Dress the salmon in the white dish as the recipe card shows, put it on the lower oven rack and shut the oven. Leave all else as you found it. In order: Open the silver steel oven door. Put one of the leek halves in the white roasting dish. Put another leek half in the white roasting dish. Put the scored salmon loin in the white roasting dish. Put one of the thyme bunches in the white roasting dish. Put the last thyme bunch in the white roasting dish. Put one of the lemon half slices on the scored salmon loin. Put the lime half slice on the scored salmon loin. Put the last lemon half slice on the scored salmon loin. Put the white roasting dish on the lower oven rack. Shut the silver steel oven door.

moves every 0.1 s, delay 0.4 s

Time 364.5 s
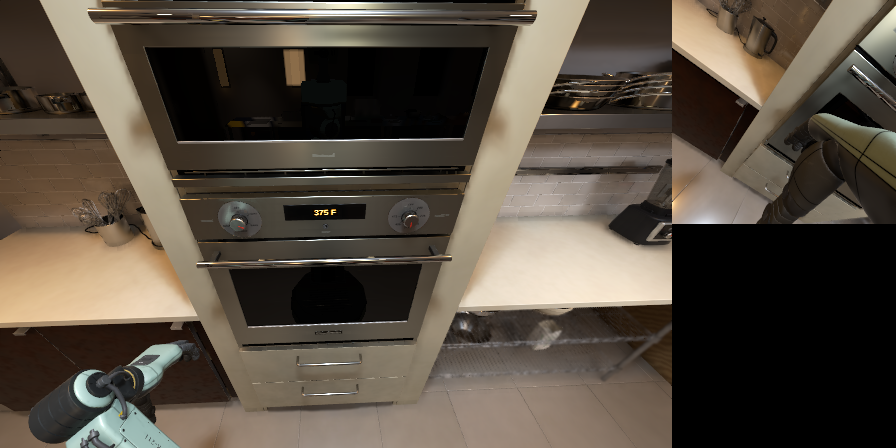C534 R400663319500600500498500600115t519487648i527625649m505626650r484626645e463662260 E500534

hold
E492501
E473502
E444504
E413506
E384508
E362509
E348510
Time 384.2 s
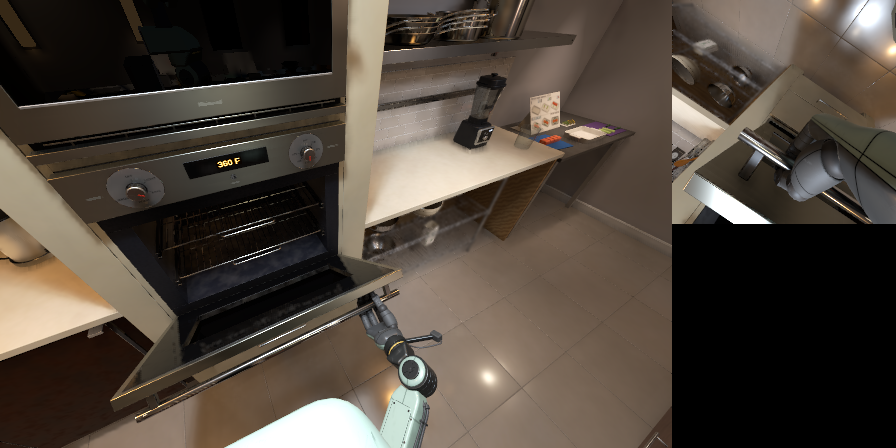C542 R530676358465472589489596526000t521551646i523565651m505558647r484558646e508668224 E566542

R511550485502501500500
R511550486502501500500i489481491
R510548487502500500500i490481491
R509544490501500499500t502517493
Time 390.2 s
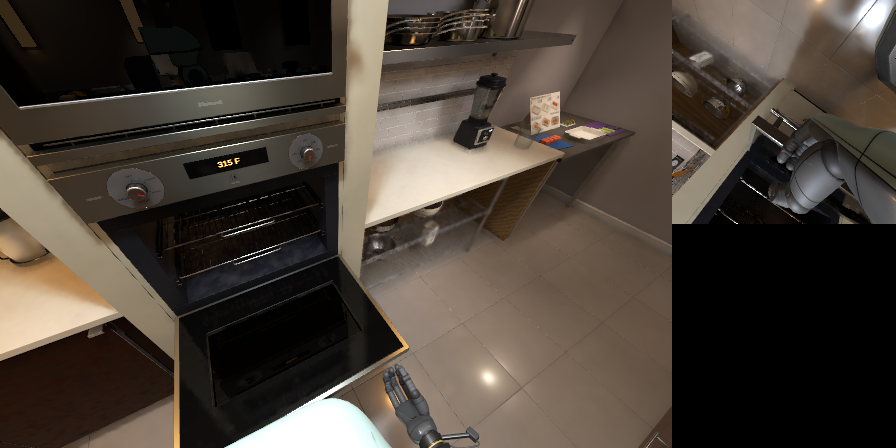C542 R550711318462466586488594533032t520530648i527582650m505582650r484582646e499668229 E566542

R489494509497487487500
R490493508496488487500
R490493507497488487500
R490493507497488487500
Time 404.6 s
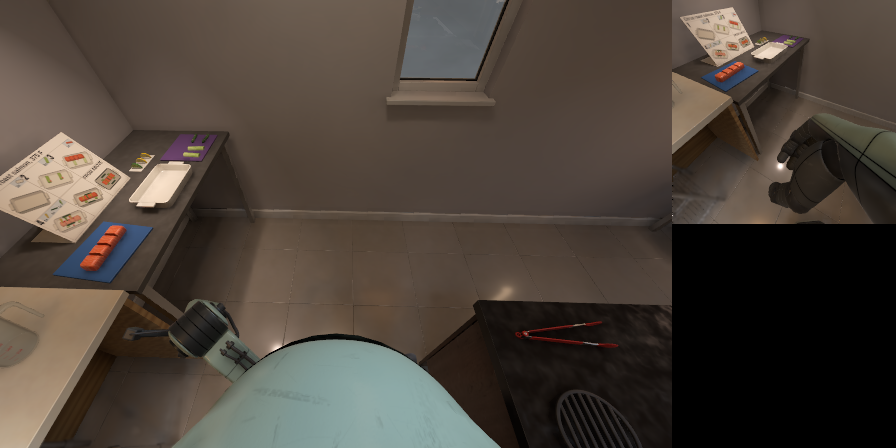C550 R411663294457584466486531594032t520530648i527582650m505582650r484582646e495666247 E500550

hold
hold
hold
hold
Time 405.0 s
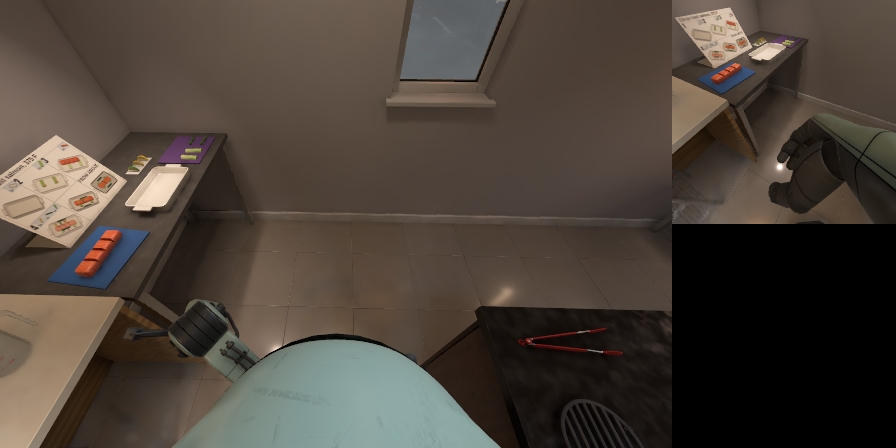C550 R411663293457584466486531594032t520530648i527582650m505582650r484582646e495666248 E500550

B501500500
B504500500
B509500500
B515500500
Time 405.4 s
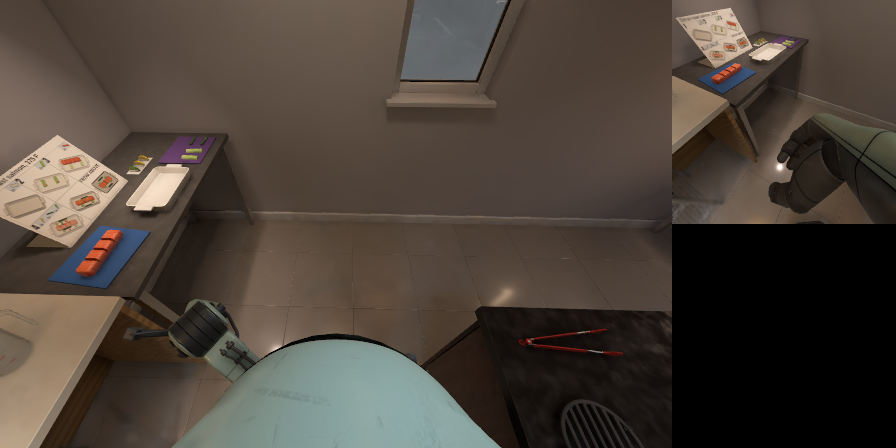C550 R411663294457584466486531594032t520530648i527582650m505582650r484582646e495666248 E500550

B521500499
B526500499
B531500499
B536500499
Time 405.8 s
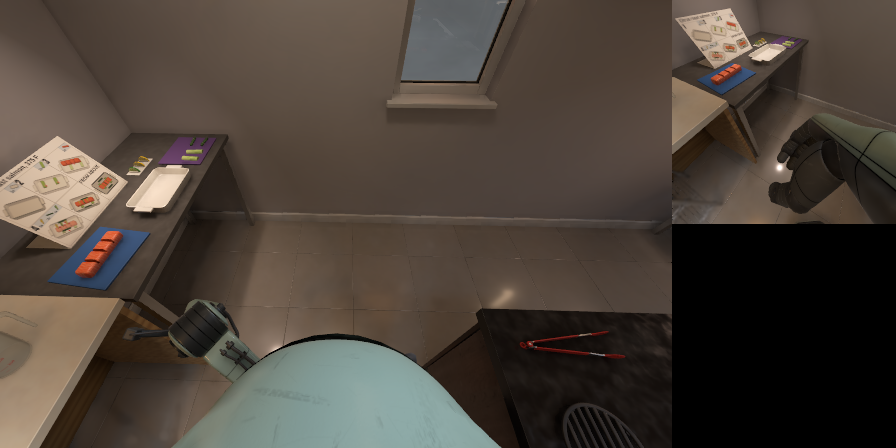C550 R411663294457584466486531594032t520530648i527582650m505582650r484582646e496666248 E500550

B540500499
B544500499
B548500500
B552500500
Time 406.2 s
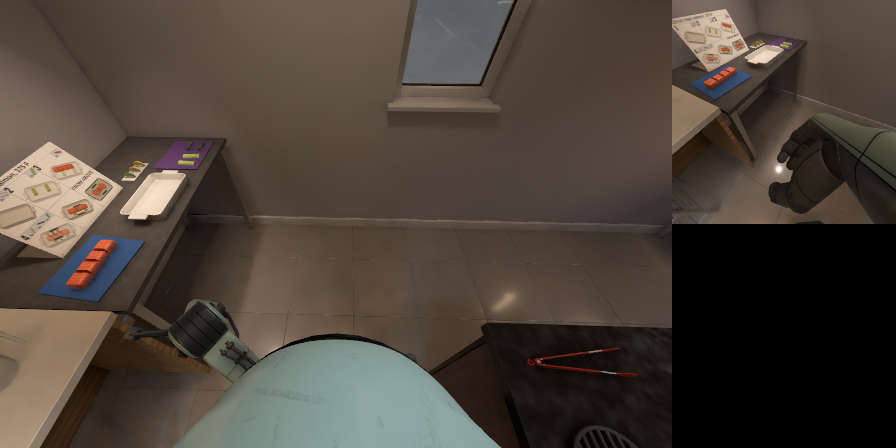C550 R411663294457584466486531594032t520530648i527582650m505582650r484582646e496666247 E500550

B556500500
B558500500
B560500500
B562500500
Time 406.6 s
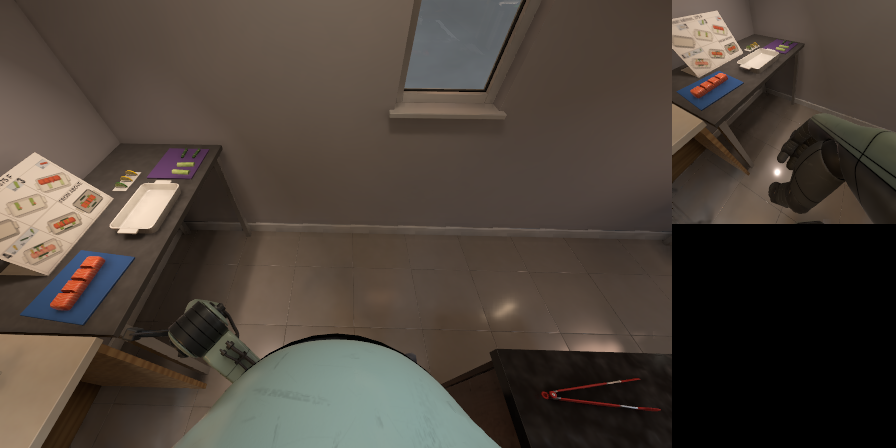C550 R411663294457584466486531594032t520530648i527582650m505582650r484582646e495666246 E500550

B564500500
B565500500
B565500500
B564500499
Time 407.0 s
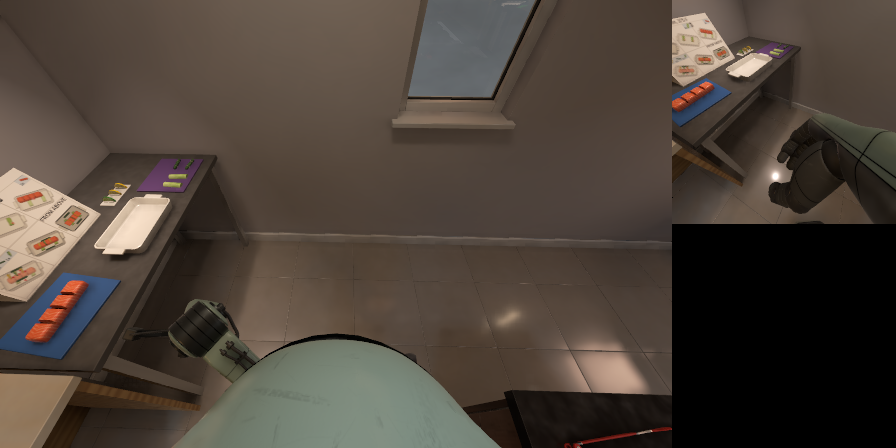C550 R411663294457584466486531594032t520530648i527582650m505582650r484582646e495666245 E500550

B564500499
B563500500
B562500500
B559500500
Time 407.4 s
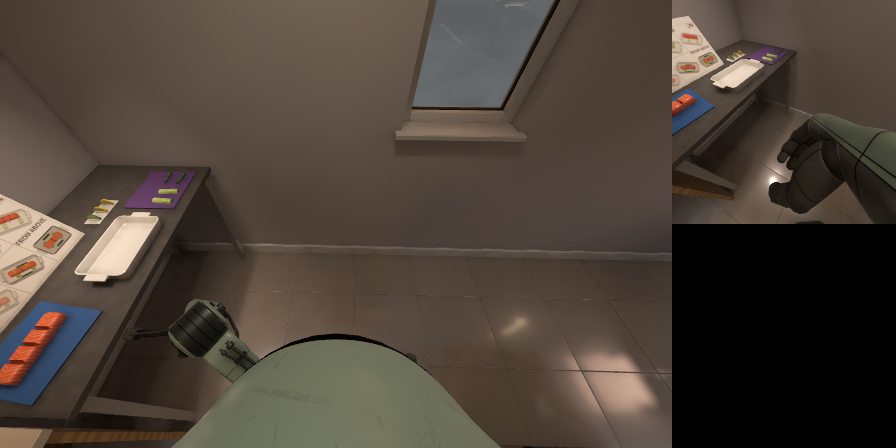C550 R411663294457584466486531594032t520530648i527582650m505582650r484582646e495666245 E500550

B557500500
B555500500
B551500500
B547500500
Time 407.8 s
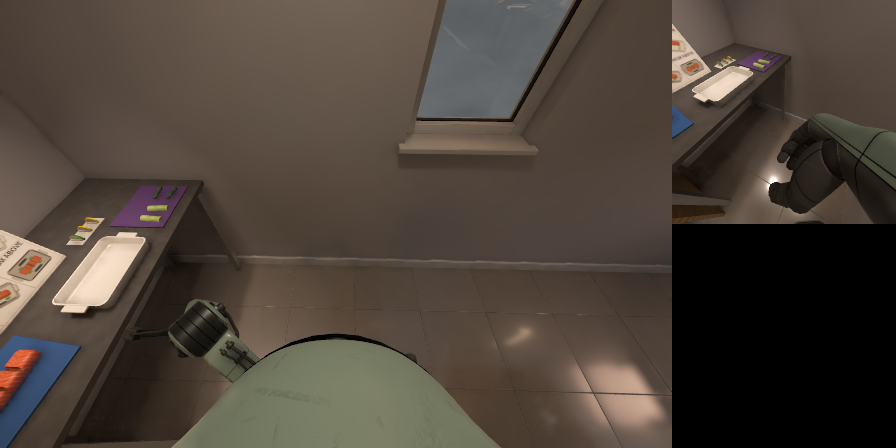C550 R411663294457584466486531594032t520530648i527582650m505582650r484582646e495666245 E500550

B543500500
B540500500
B535500500
B530500500
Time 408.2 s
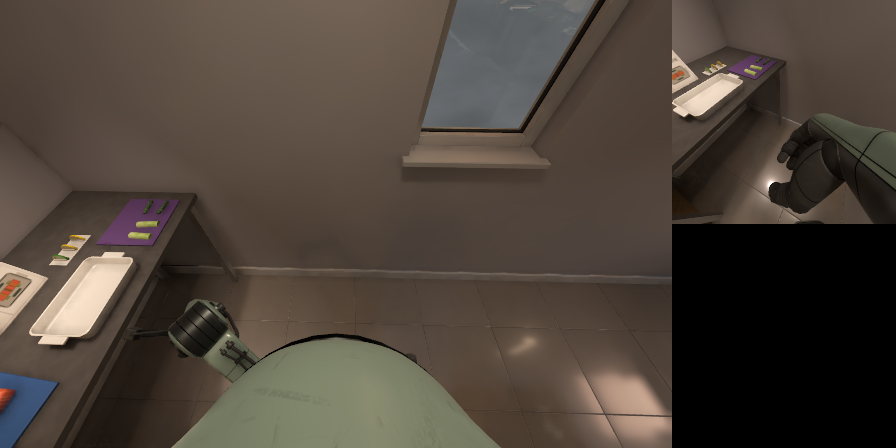C550 R411663293457584466486531594032t520530648i527582650m505582650r484582646e495666245 E500550

B524500500
B519500500
B514500500
B508500500
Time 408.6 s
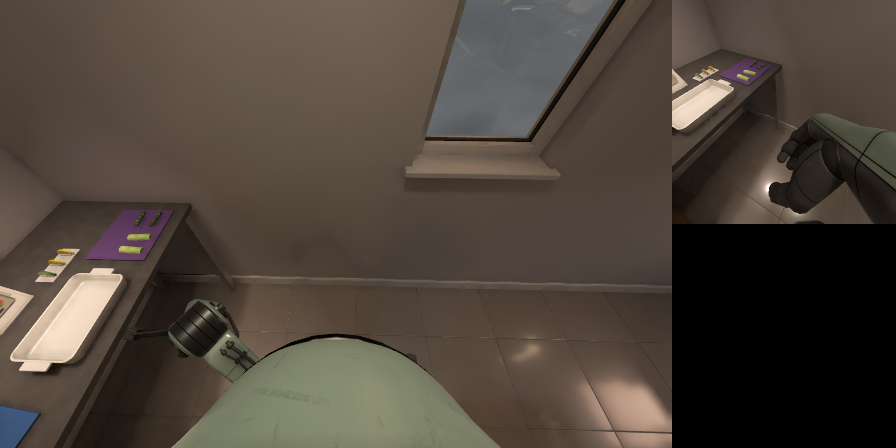C550 R411663293457584466486531594032t520530648i527582650m505582650r484582646e495666246 E500550

hold
B502500503
B504500508
B507500513
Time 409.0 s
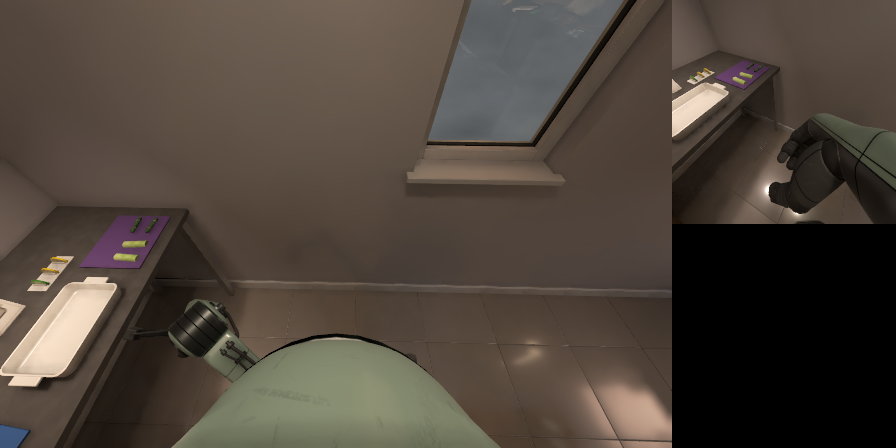C550 R411663293457584466486531594032t520530648i527582650m505582650r484582646e495666248 E500550

B510500517
B513500522
B516500527
B519500531
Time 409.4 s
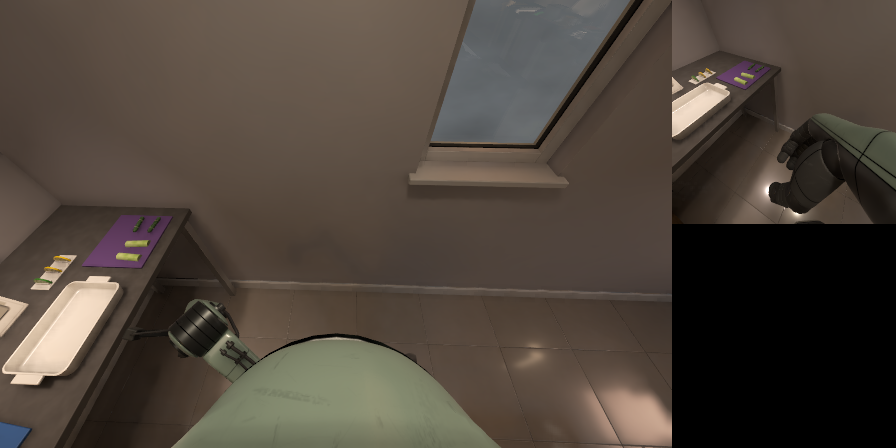C550 R411662294457584466486531594032t520530648i527582650m505582650r484582646e496666249 E500550

B521500535
B523501540
R499500500 B526501544
B528501547
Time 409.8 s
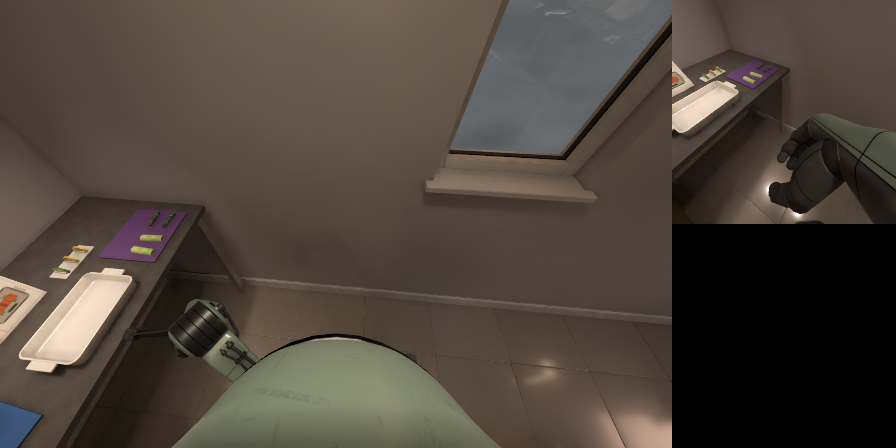C550 R411663294457584466486531594032t520530648i527582650m505582650r484582646e496666248 E500550

B530501550
B532501554
B534502557
B536502560
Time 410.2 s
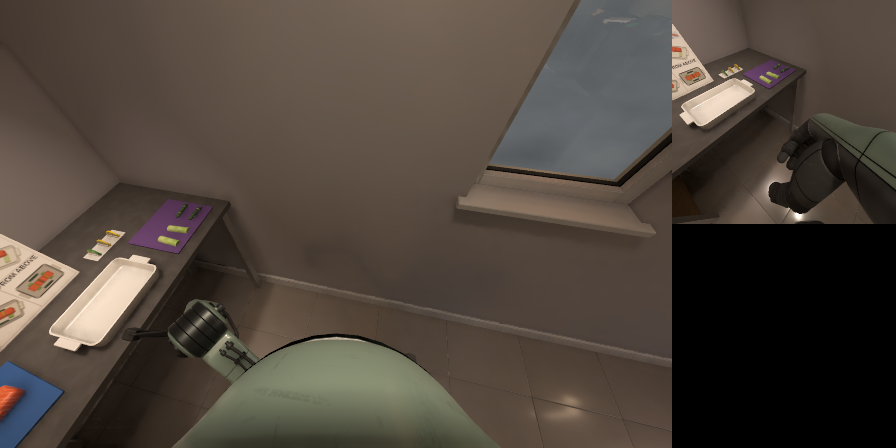C550 R411663294457584466486531594032t520530648i527582650m505582650r484582646e496666247 E500550

B537502561
B538502563
B539502566
B541503567
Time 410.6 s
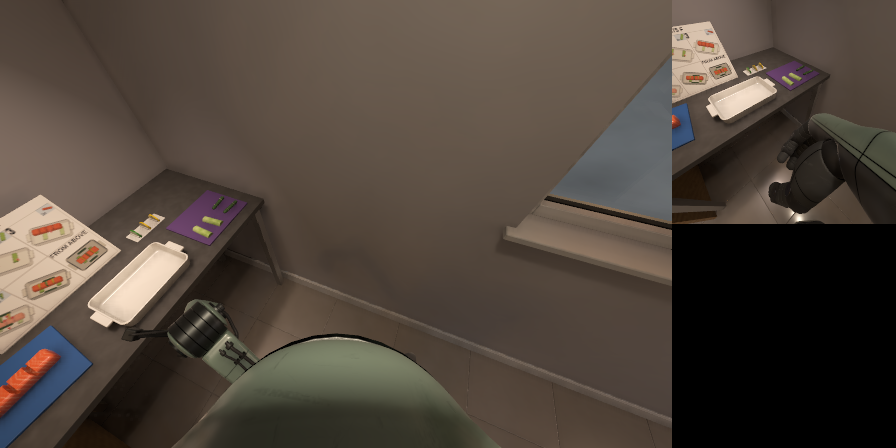C550 R411662293457584466486531594032t520530648i527582650m505582650r484582646e496666247 E500550

B541503569
B542503568
B542503568
B542503569
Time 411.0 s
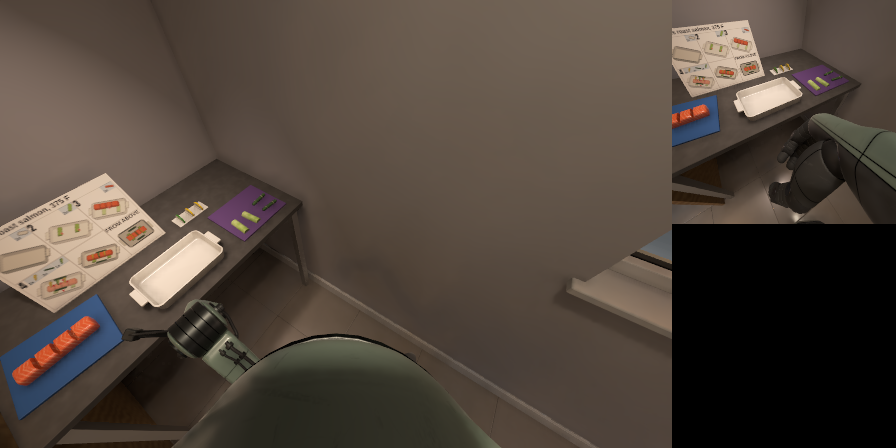C550 R411662293457584466486531594032t520530648i527582650m505582650r484582646e496666246 E500550

B541503568
B541503567
B541503567
B540503566
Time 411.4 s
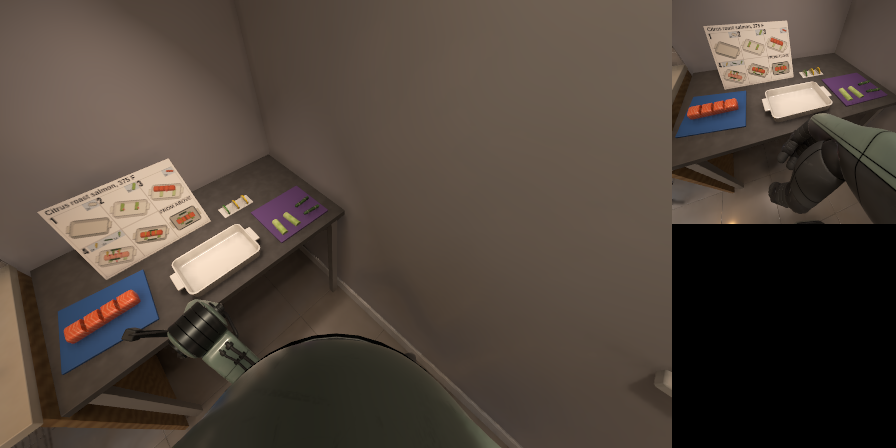C550 R411663293457584466486531594032t520530648i527582650m505582650r484582646e496666246 E500550

B539503564
B538503562
B537503560
B535502557
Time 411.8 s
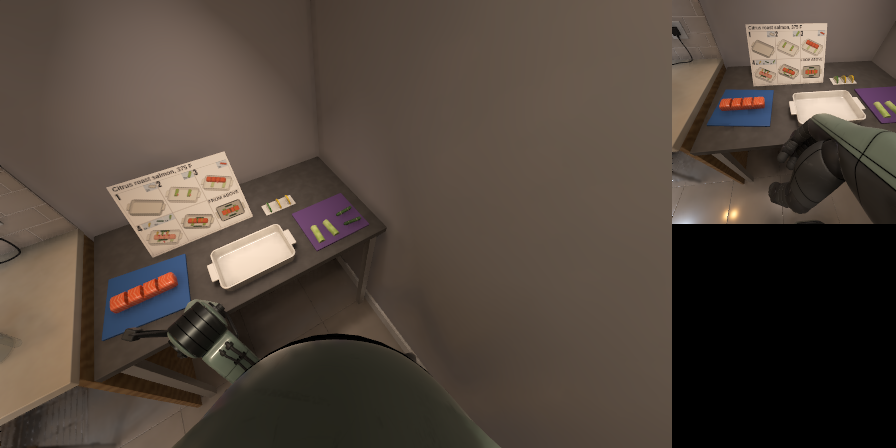C550 R411663293457584466486531594032t520530648i527582650m505582650r484582646e496666246 E500550

B533502554
B532502553
B530502549
B528502545
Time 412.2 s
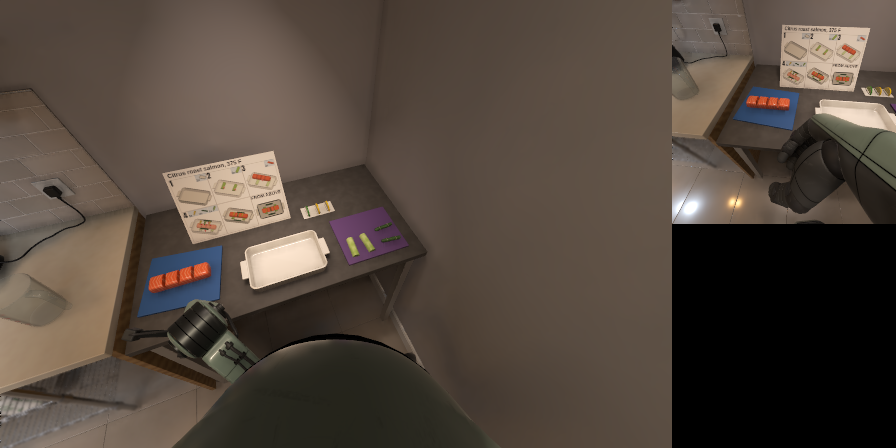C550 R411663293457584466486531594032t520530648i527582650m505582650r484582646e496666247 E500550

B525502541
B523501537
B520501533
B518501530
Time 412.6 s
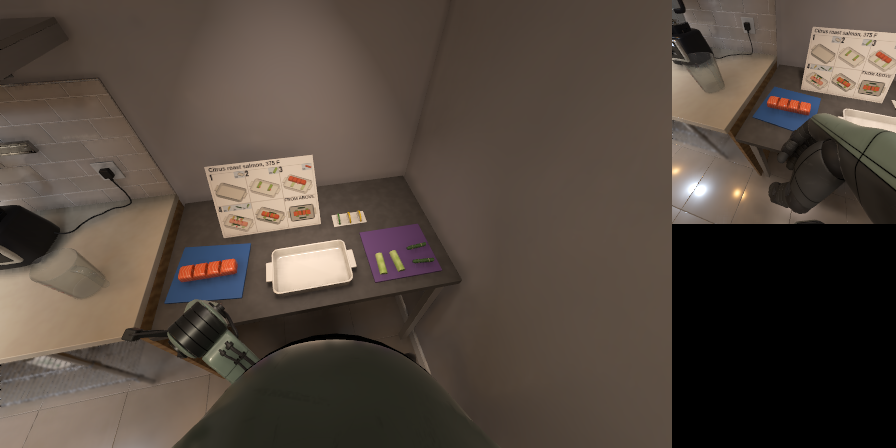C550 R411663293457584466486531594032t520530648i527582650m505582650r484582646e496666247 E500550

B515501526
B512501521
R501500500 B510501517
B507501513
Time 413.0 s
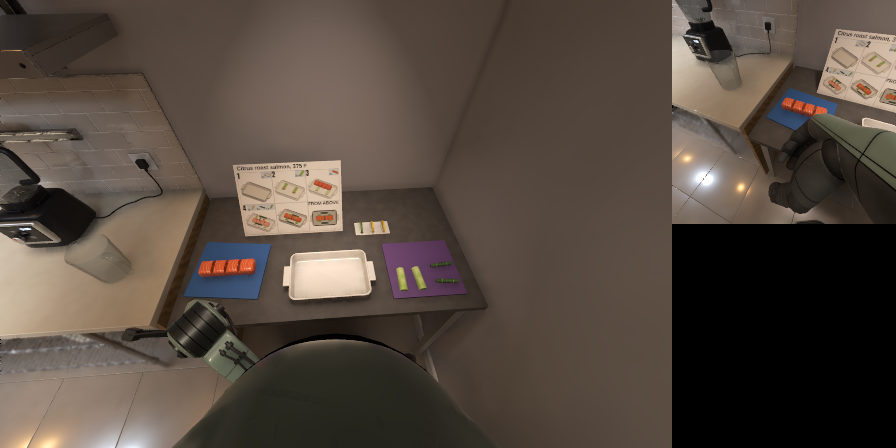C550 R411663293457584466486531594032t520530648i527582650m505582650r484582646e496666247 E500550

B504501508
hold
hold
B500500500
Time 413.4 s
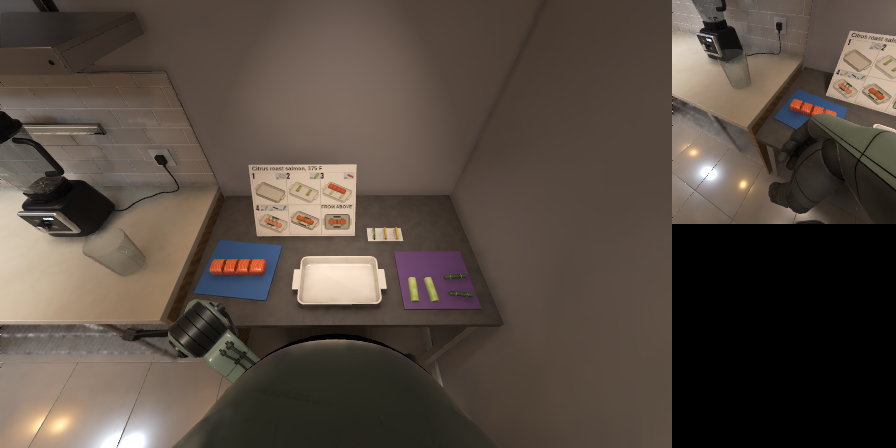C550 R411663294457584466486531594032t520530648i527582650m505582650r484582646e496666248 E500550

Rt500498501i500504501m500498499
Rt499487502i498516503m501486490r500491495
Rt499472502i495530502m501475470r501473478
Rt501467500i494533499m502476453r502465453
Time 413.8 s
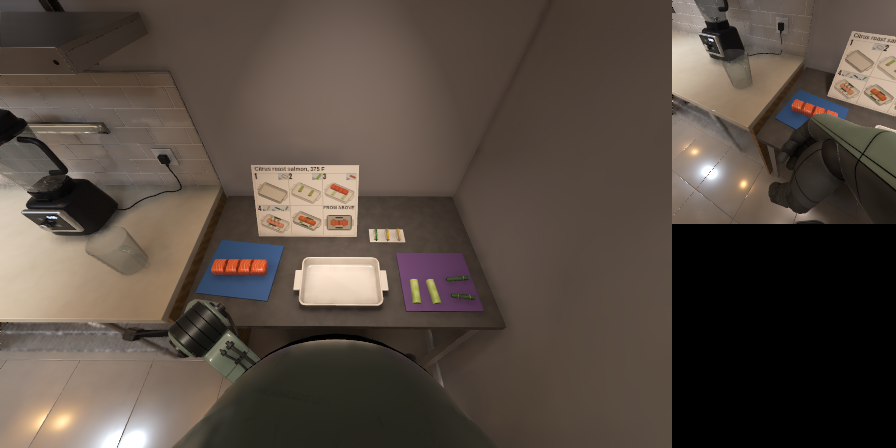C550 R411663294457584466486531594032t520530648i527582650m505582650r484582646e496666248 E500550

Rt501469497i495527496m501486454r503477445
Ri497515496m501497474r502493459
Ri498506498m501497491r501500483
Ri499503499m500499495r500500494
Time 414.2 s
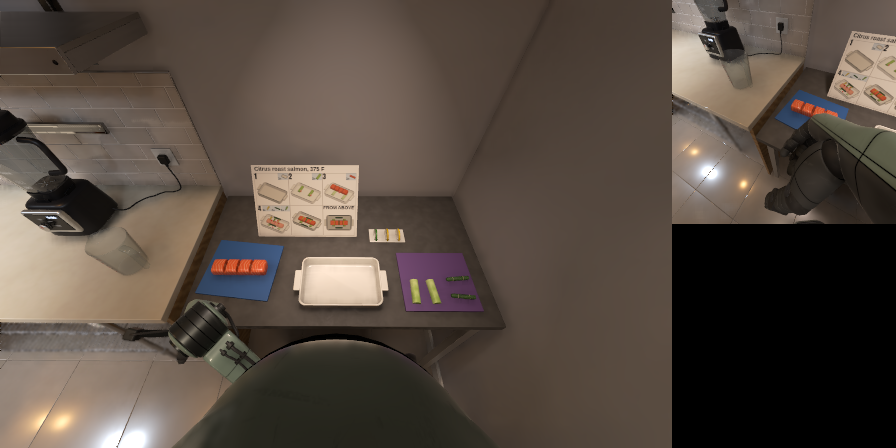C550 R411663294457584466486531594052t519512651i524604653m507561629r484563632e496666248 E500550

Rr500500497
Ri500499500m500501497
R506501506500500499500t500502501i500498501
R514502514501500497500t500507502i500492502m500500498r500501498
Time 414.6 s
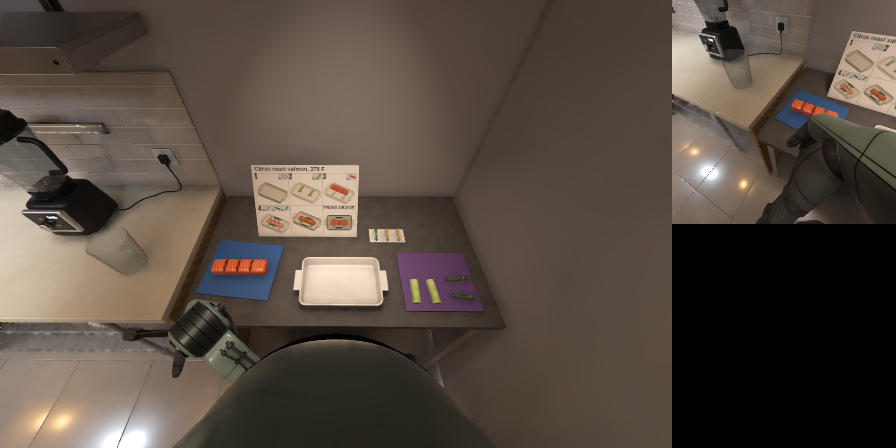C550 R411663294457584466486531594081t520488648i520624649m508552594r487548583e496666248 E500550

R524504523502500495500t500501500i499500500m501500500r500501500
R532505530502500493500i500501500
R535506534502500492500i500504499m500500501r500500501
R536506536503500492500
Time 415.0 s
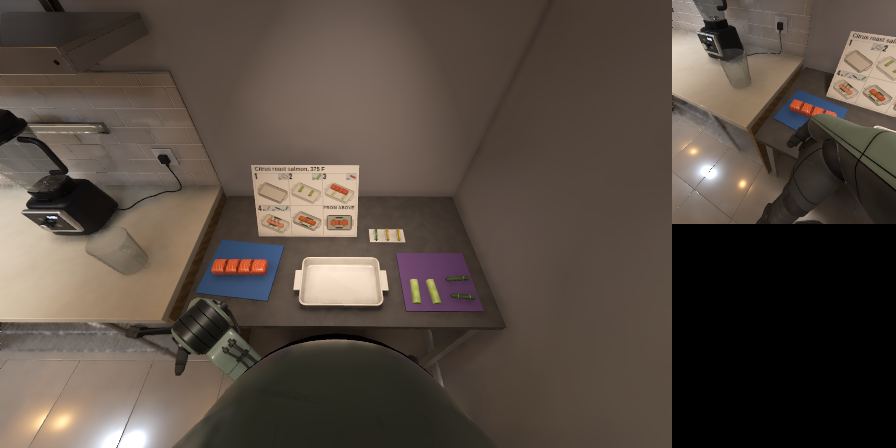C550 R413663296458584466486531594081t520488648i520623649m508553590r487548580e496666249 E500550

R537506536503501491500
R537506536503501491500
R537506536503500491500
R537507536503500491500
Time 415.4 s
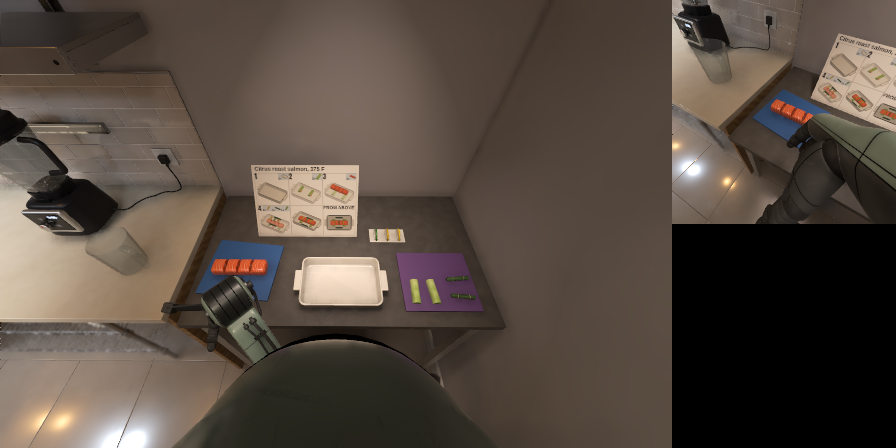C550 R428665309467589469489529595080t520489648i520623649m508552590r487549580e495666251 E500550

R537507536503500491500
R537506536503500491500
R537506536503501491500
R538507535504501491500
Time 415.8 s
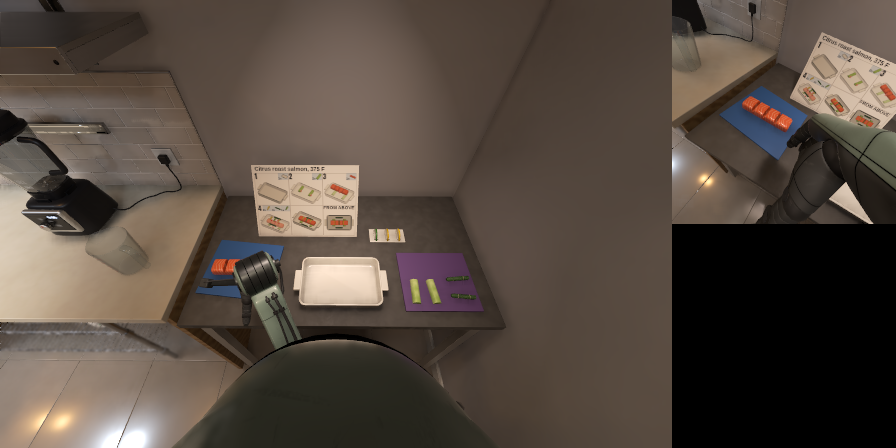C550 R445668325478593472493527596080t520489648i520623649m508552590r487549580e495665256 E500550

R540507533504500490500
R541507530503500490500
R543508526504500490500
R545508523504500489500
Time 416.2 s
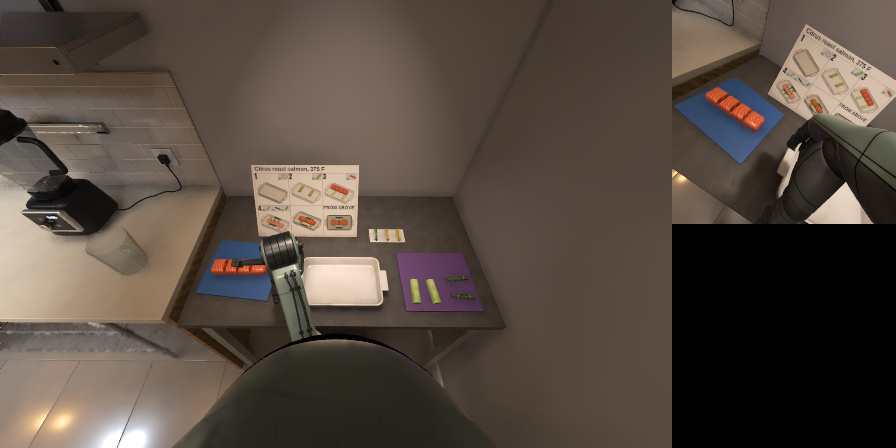C550 R462671341489596475496524597080t520489648i520623649m508552590r487549580e495664263 E500550

R547509518504500488500
R548509514504501488500
R549510509504501488500
R550509505504500488500
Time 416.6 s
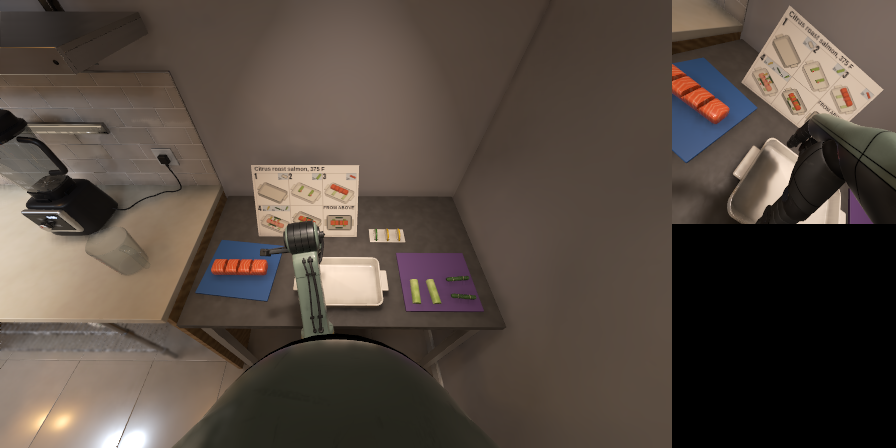C550 R481675354503598480499520598080t520489648i520623649m508552590r487549580e497663268 E500550

R550509500504500488500
R550510496504500488500
R550510493504500488500
R550510490504500488500
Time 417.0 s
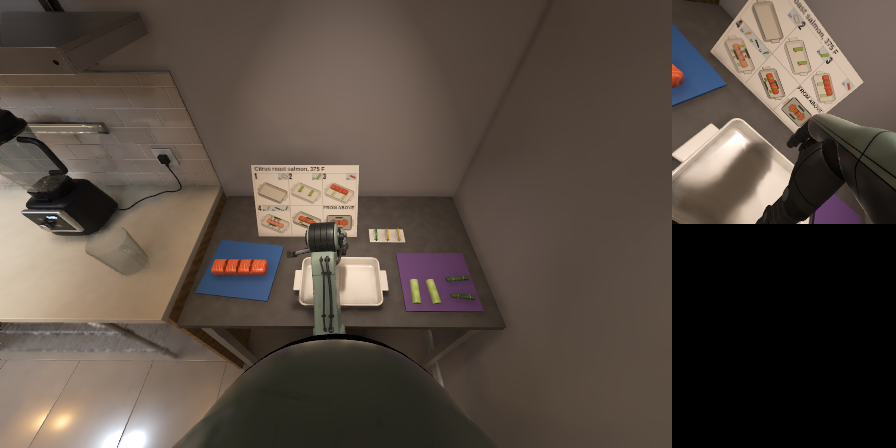C550 R503679360519597484503515599080t520489648i520623649m508552590r487549580e500663267 E500550

R549510489504500488500
R549510488504500488500
R549511488503500488500
R550511488503500488500
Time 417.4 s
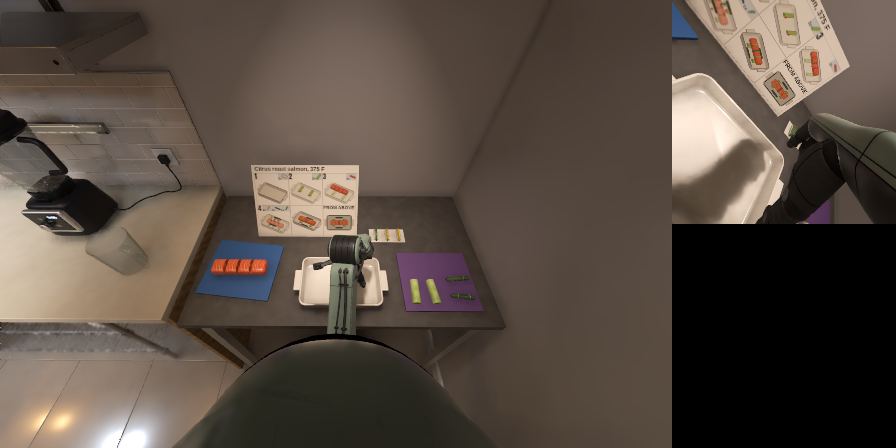C550 R526683358535593489505509599080t520489648i520623649m508552590r487549580e503665260 E500550

R546514489504500489500
R541518490503500490500
R527521493502500493500
R510522497
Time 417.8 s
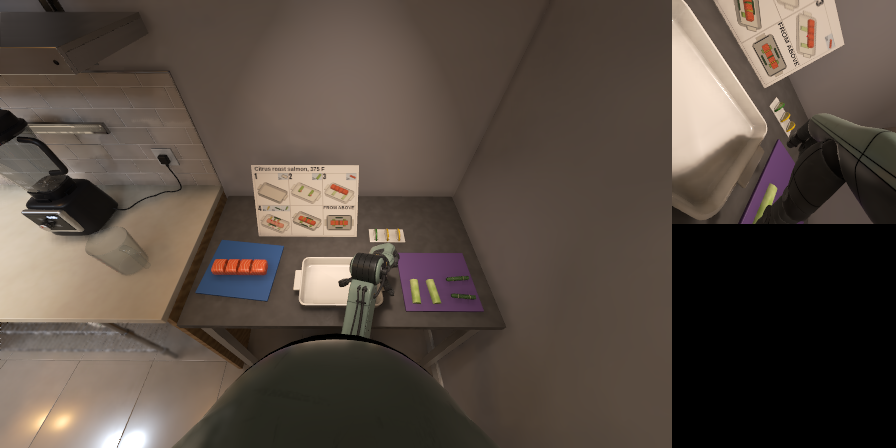C550 R549687354550586494506504600080t520489648i520623649m508552590r487549580e503666251 E500550

R501517499
hold
hold
hold
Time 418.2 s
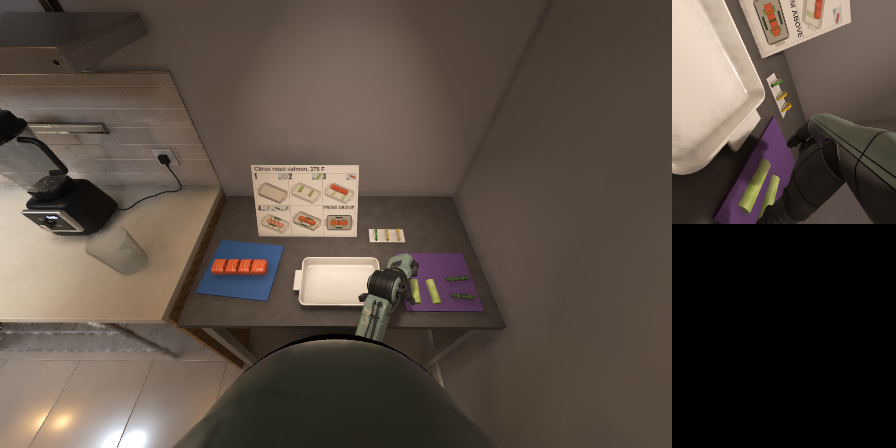C550 R564695350559581496507499600080t520489648i520623649m508552590r487549580e502666245 E500550

hold
R506505501
R512510501
R517513501
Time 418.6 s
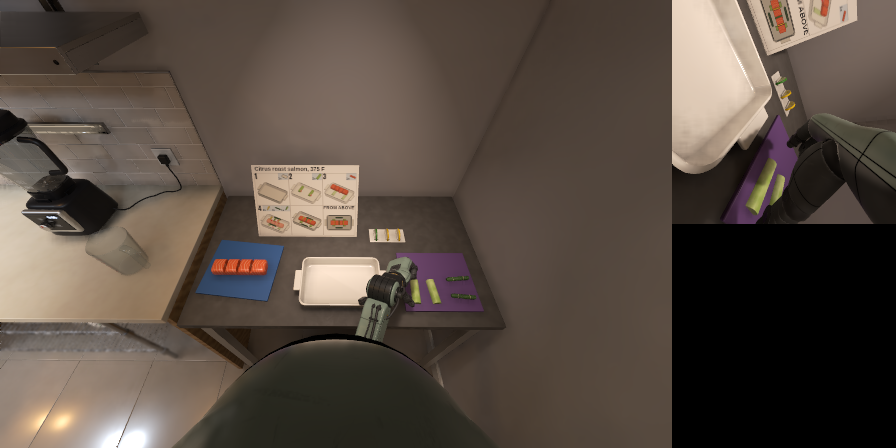C550 R564698350560580497507499600080t520489648i520623649m508552590r487549580e501666243 E500550

R519515500
R515514500
R510511500
R505506500
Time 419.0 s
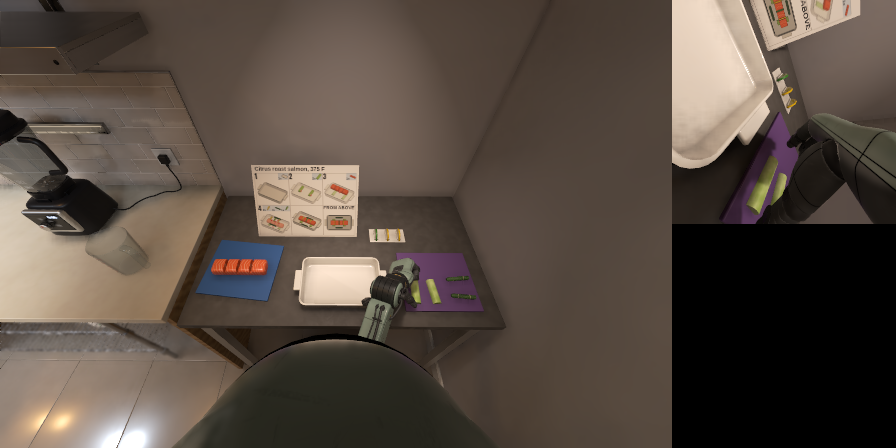C550 R568701350560580497507499600080t520489648i520623649m508552590r487549580e502666244 E500550

hold
hold
hold
R499501500
